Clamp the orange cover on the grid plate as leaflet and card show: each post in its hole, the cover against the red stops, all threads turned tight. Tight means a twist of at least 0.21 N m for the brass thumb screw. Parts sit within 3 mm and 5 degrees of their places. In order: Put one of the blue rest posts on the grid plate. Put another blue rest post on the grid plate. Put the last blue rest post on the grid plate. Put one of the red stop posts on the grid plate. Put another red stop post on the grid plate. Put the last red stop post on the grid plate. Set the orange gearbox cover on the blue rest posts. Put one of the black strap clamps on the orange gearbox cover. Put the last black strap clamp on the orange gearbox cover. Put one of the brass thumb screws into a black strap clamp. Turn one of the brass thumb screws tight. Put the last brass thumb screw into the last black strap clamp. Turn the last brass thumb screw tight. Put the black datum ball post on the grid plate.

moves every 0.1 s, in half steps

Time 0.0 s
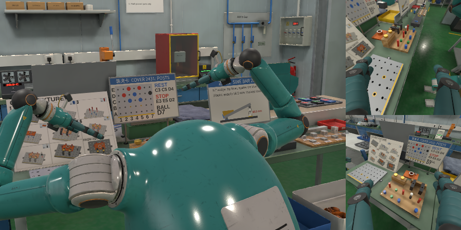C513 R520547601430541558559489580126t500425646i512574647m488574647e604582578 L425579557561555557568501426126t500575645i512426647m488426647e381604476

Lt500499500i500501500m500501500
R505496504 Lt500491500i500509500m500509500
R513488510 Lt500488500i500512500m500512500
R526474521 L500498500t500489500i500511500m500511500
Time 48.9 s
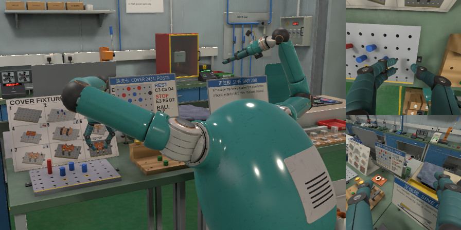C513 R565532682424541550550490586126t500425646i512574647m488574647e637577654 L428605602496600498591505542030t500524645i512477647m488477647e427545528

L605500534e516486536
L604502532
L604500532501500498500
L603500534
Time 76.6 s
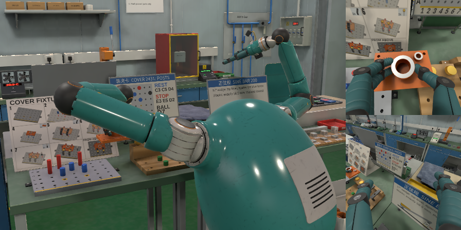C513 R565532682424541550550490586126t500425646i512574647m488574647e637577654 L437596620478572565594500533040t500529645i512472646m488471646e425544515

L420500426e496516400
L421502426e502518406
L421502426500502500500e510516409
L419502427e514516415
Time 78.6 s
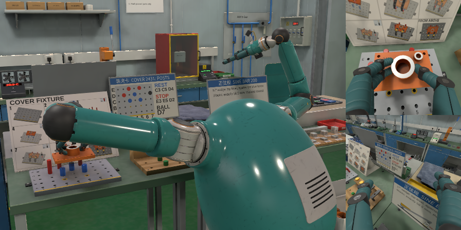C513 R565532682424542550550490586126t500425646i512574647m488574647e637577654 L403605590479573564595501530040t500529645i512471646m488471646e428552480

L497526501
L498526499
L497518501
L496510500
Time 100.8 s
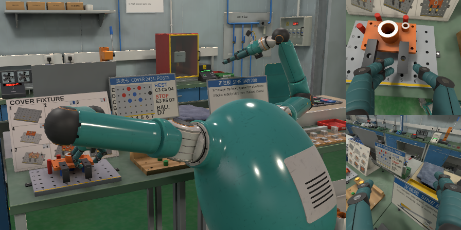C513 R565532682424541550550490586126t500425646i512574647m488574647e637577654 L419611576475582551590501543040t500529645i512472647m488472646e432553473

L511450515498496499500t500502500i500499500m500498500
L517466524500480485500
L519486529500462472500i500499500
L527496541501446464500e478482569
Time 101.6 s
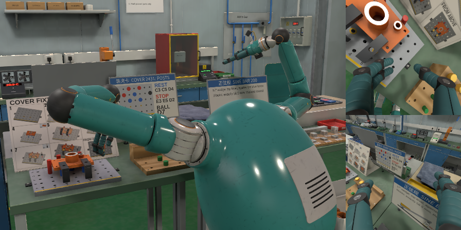C513 R565532682424542550550490586126t500425646i512574647m488574647e637577654 L433605595483592534531472591043t500531645i512471647m488471646e425546500

L548498570495422464500e501484612
L548498570493420467500e510484611
L548498570492420471500e519484606
L548498568491420473500e526490605
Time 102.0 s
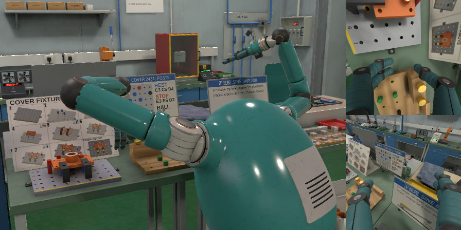C513 R565532682424542550550490586126t500425646i512574647m488574647e637577654 L444605610489597520468478592043t500531645i512471647m488471646e427542525

L547498568490418477500e533494603
L547498568488418480500e541494600
L547498568488420482500e547494594
L541500561488428487500
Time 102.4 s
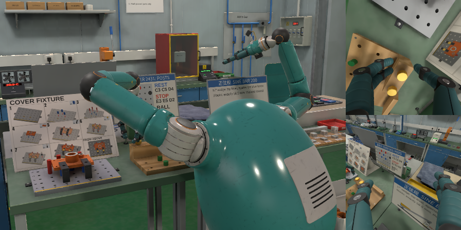C513 R565532682424542550550490586126t500425646i512574647m488574647e637577654 L454604625496600506419493558043t500531645i512471647m488471646e436541547

L534500550489438489500
L523500535494458493500
L514500520496476499500
L505500508498488499500
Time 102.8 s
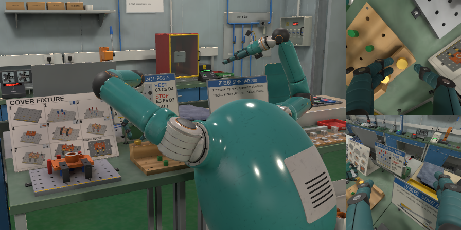C513 R565532682424542550550489586126t500425646i512574647m488574647e637577654 L459604631499600500406499533043t500531645i512471647m488471646e443542558

L503500503
hold
L500500500500500500500
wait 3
L500510500i500501500m500501500
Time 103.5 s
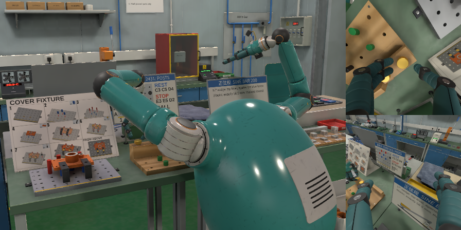C513 R565532682424541550550490586126t500425646i512574647m488574647e637577654 L459604631500600500405500532043t500531645i512471647m488471646e444542558

L500520500t500495499i500505499m500505499
L500526500t500499500i500501500m500501500
L500522500t500494499i500505499m500505499
L501514498t500499501i500500501m500500501
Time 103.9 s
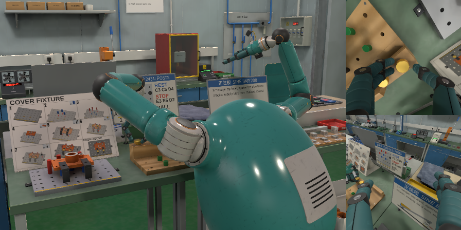C513 R565532682424541550550490586126t500425646i512574647m488574647e637577654 L459609631500600500405500532037t500528645i512474646m488473646e443544559

Lt500497500i500503500m500503500
Lt500501501i500499501m500499501
Lt500497501i500504500m500504500
Lt500496501i500505500m500505500
Lt500495500
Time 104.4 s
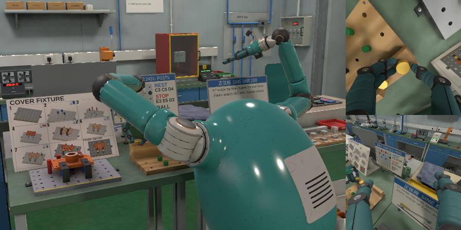C513 R565532682424541550550490586126t500425646i512574647m488574647e637577654 L459610631500600500405500532028t500524646i512478647m488478647e443544559

Lt500498500i500501500m500501500
Lt500495498i500503499m500503499
Lt500490497i500508498m500507498
Lt500485494i500512496m500512496
Lt500486495
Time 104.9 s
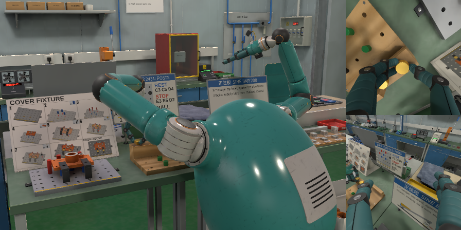C513 R565532682424541550550490586126t500425646i512574647m488574647e637577654 L459610631500600500405500532021t500519645i512482646m488480646e443544559

L500498500m500512496
L500488500
L500474500
L500458500
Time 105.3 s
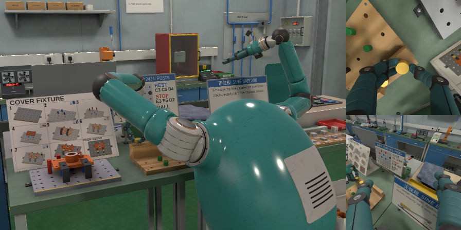C513 R565532682424541550550490586126t500425646i512574647m488574647e637577654 L459607631500600500405500532021t500519645i512482646m488480646e443543558

L500446500
L500438500
L500438500
L500452500
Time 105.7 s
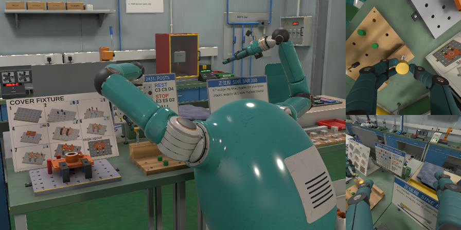C513 R565532682424541550550490586126t500425646i512574647m488574647e637577654 L459595631500600500405500532021t500519645i512482646m488480646e445538558

L500468500
L500484500
hold
hold
hold
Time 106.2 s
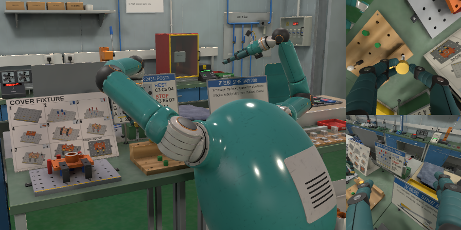C513 R565532682424541550550490586126t500425646i512574647m488574647e637577654 L459590631500600500405500532021t500519645i512482646m488480646e446537558

L490500492500492500500
L479500481500482500500
L461500463500466500500
L446500447500452500500e469486443
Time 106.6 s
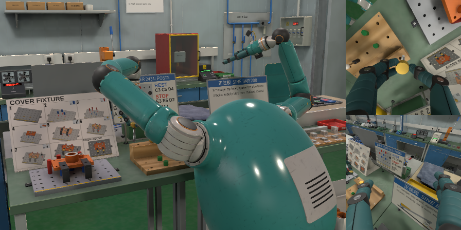C513 R565532682424541550550490586126t500425646i512574647m488574647e637577654 L455590627500600500402499519021t500519645i512482646m488480646e443536553

L432500433500442500500e464484428
L424500425500434500500
L420500424500432500500
L422502424500432500500
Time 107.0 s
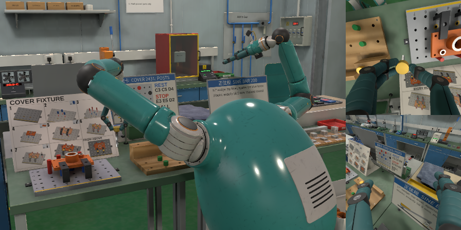C513 R565532682424541550550490586126t500425646i512574647m488574647e637577654 L439591612499600500404500471021t500519645i512482646m488480646e435534537

L422500424500432500500
L423500423498430499500
L422500424498430499500
L422502424500432500500e491500434
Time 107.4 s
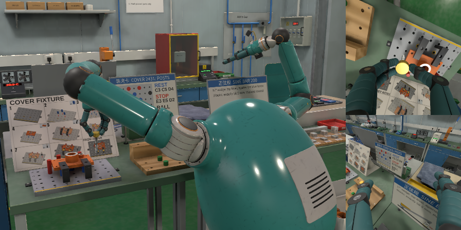C513 R565532682424541550550490586126t500425646i512574647m488574647e637577654 L421591595500600500432500427021t500519645i512482646m488480646e430534521

L422502424500432500500
L424500425500434500500
L428500431500438500500
L437500441500446500500
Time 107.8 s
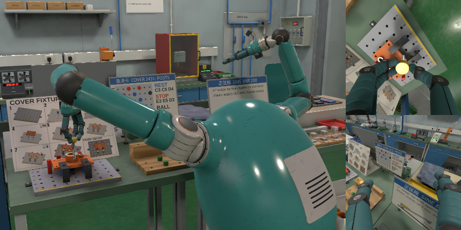C513 R565532682424541550550490586126t500425646i512574647m488574647e637577654 L405591579500600501475501403021t500519645i512482646m488480646e429536508

L456500459497462501500
L475500475497478501500
L489498489500490500500
L495498496500496500500
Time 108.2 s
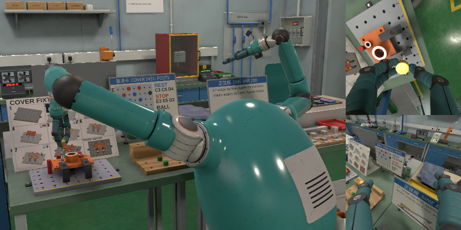C513 R565532682424541550550490586126t500425646i512574647m488574647e637577654 L398592572500600500495500400021t500519645i512482646m488480646e428537504

hold
hold
hold
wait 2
L504508501504500501500
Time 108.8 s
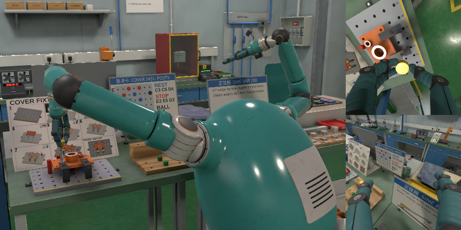C513 R565532682424541550550490586126t500425646i512574647m488574647e637577654 L398592572500600500496500400021t500519645i512482646m488480646e428537505

L507516503506500500500
L506518502
L502516501
L500510500
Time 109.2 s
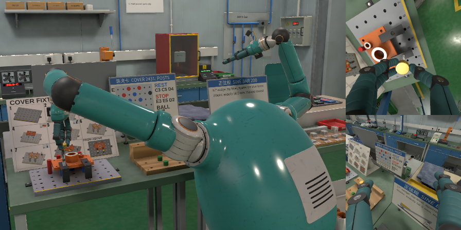C513 R565532682424541550550490586126t500425646i512574647m488574647e637577654 L399595573500600502496502400021t500519645i512482646m488480646e428538503

hold
hold
L500512500
L500528500
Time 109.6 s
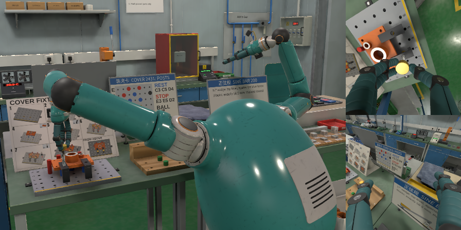C513 R565532682424541550550490586126t500425646i512574647m488574647e637577654 L399597573500600502496502400021t500519645i512482646m488480646e428539503

L499544497
L499550497
L501540498e499504497
L500526500
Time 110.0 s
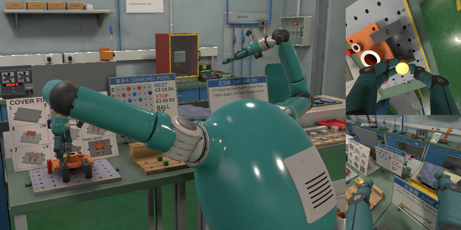C513 R565532682424542550550490586126t500425646i512574647m488574647e637577654 L399606572500600502496502400021t500519645i512482646m488480646e427541502

L500514500
L501512498
L500506500
hold
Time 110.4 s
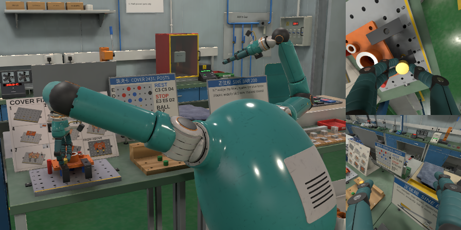C513 R565532682424541550550490586126t500425646i512574647m488574647e637577654 L399609573500600502496502400021t500519645i512482646m488480646e426542502

hold
L498500499500550500500
L498500499500600500500
L497500501500616500500
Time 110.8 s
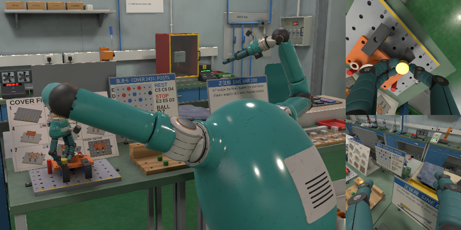C513 R565532682424541550550490586126t500425646i512574647m488574647e637577654 L398609572501600502451502413021t500519645i512482646m488480646e426543502

L497500503500618500500e497506507
L497500503500620500500
L499500504500620500500
L498500506500620500500
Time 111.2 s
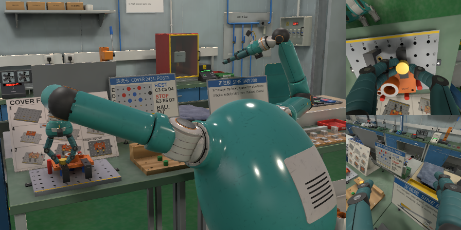C513 R565532682424541550550490586126t500425646i512574647m488574647e637577654 L398609573502600500401502484021t500519645i512482646m488480646e425545504

L498500506500620500500e498502510
L500500506500620500500
L502500507500620500500
L502500507500620500500
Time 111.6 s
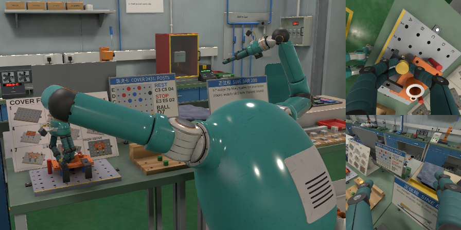C513 R565532682424541550550489586126t500425646i512574647m488574647e637577654 L398609573502600498426503567021t500519645i512482646m488480646e424546505

L504500506500620500500e499504504
L504500506500620500500
L505500504500620500500
L507500505500620500500e499504497
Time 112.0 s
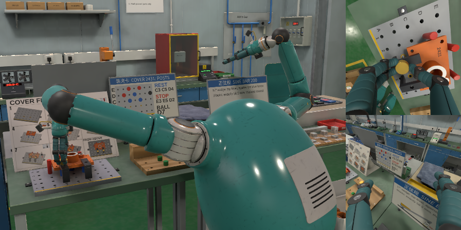C513 R565532682424542550550489586126t500425646i512574647m488574647e637577654 L398609574499600497507503600021t500519645i512482646m488480646e424548505

L507500503500620500500e500502496
L506500502500620500500e500502494
L506500500500620500500
L506500500500620500500
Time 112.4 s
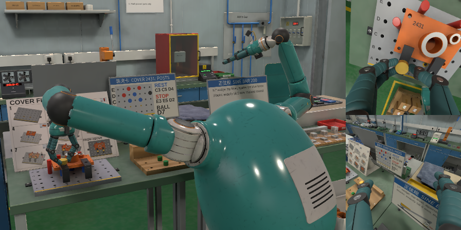C513 R565532682424542550550490586126t500425646i512574647m488574647e637577654 L399609574497600499582503557021t500518644i512482646m488480646e424549504

L505500498500620500500
L505500498498620499500e500504489
L503500497498620499500t500489496i500511497m500513496
L503500497500620500500
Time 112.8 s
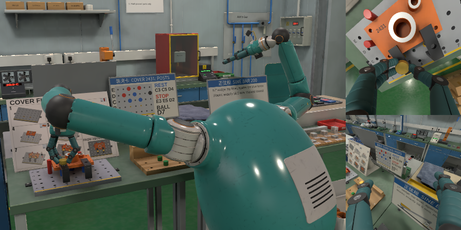C513 R565532682424541550550490586126t500425646i512574647m488574647e637577654 L399609573497600501596503471021t500519644i512482646m488480646e423550502

L501500496500612500500t500492497i500508497m500510497e500500494
L501500498498570499500t500497499i500503499m500503499
L502500501498526499500t500501500i500499500m500499500
Lt500502500i500498500m500498500
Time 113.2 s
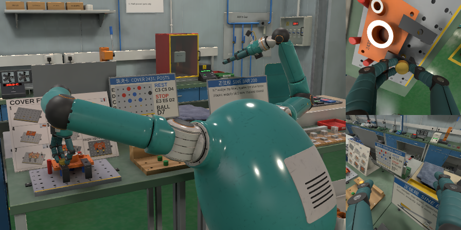C513 R565532682424541550550490586126t500425646i512574647m488574647e637577654 L399609573497600501575503434023t500520645i512480646m488478646e423550501

Lt500503500i500497500m500497500
Lt500503500i500497500m500497500
hold
hold
L500500500500492500500t500502500i500498500
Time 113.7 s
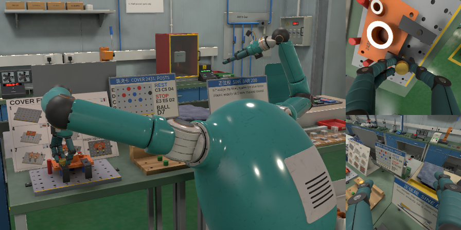C513 R565532682424541550550490586126t500425646i512574647m488574647e637577654 L399609573498600501575503434030t500523645i512477646m488475646e423550501

L500500500500450500500
L499500502502406501500t500502500
L499500504502384501500i500499500
L499500504500380500500e502494507
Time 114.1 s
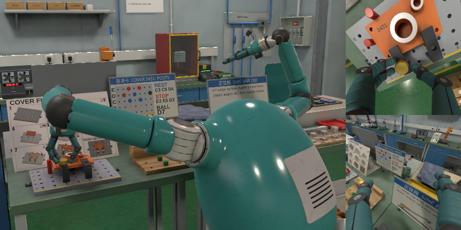C513 R565532682424541550550490586126t500425646i512574647m488574647e637577654 L399609574497600500600503498033t500525645i512476646m488475646e423550502

L499500502500380500500
L499500504502380501500
L497500503502380501500e503490510
L497500501500382500500
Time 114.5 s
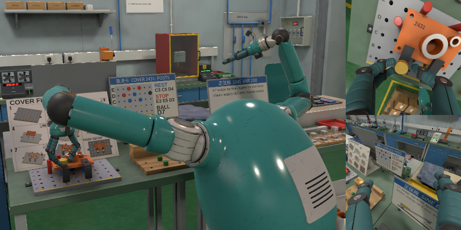C513 R565532682424542550550490586126t500425646i512574647m488574647e637577654 L399609574498600498564503577033t500525645i512475646m488475646e424549504

L497498501500382500500
L496500500500380500500
L496500499500380500500e503492503
L498502499500380500500
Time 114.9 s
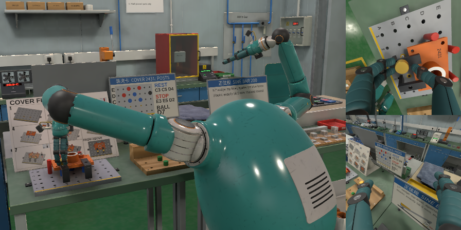C513 R565532682424542550550490586126t500425646i512574647m488574647e637577654 L398609574500600497480503598033t500525645i512475646m488475646e424548506

L498500499502380501500
L497500497502382501500
L497500497500382500500e503492499
L499500497500380500500
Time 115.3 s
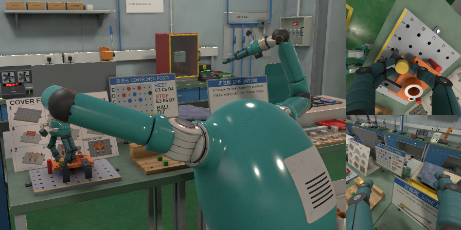C513 R565532682424541550550489586126t500425646i512574647m488574647e637577654 L398609574502600499411502545033t500525645i512475646m488475646e424546505

L501498498500380500500
L501500496500380500500e505490493
L500500496500380500500
L501500496502380501500
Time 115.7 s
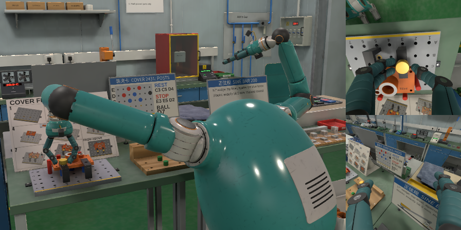C513 R565532682424542550550490586126t500425646i512574647m488574647e637577654 L398609573502600501409502458033t500525645i512475646m488475646e425545504

L503500497502382501500
L503500497500382500500e503490497
L503500499500380500500
L504498501500388500500t500497500i500504500m500504500
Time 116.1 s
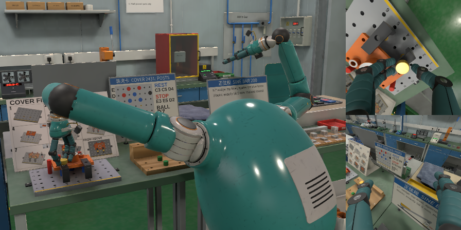C513 R565532682424541550550490586126t500425646i512574647m488574647e637577654 L398609573500600502475502403033t500525645i512475646m488475646e426543502

L503500499501430498500
Lt500497500i500504500m500505500e503494499
L500500500500496500500t500497500i500504500m500504500
Lt500500501i500501500m500501500
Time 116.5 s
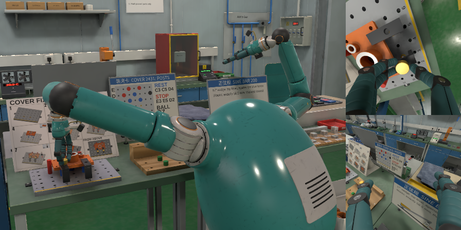C513 R565532682424541550550490586126t500425646i512574647m488574647e637577654 L399609573500600502496502400025t500522645i512480646m488479647e426542502

Lt500496499i500503499m500504499
Lt500492497i500506498m500507497
Lt500496498i500503499m500505498
L500500500500508500500t500495498i500504499m500505498
L498500499500550500500t500494498m500506498
L496500499500594500500t500493498i500505498m500507498
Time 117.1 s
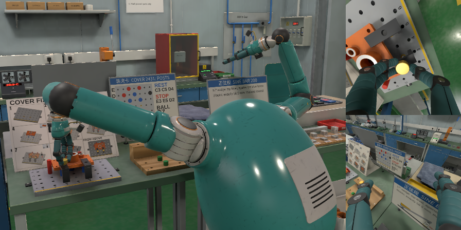C513 R565532682424541550550490586126t500425646i512574647m488574647e637577654 L399609573500600502480502402023t500520644i512481646m488480646e426543502

L496500500500616500500t500491498i500507498m500508498
L497500501500620500500t500491497m500509498e497504507
L497500503500620500500t500490496i500508497m500510497
L496500505500620500500t500488496i500509497m500511497
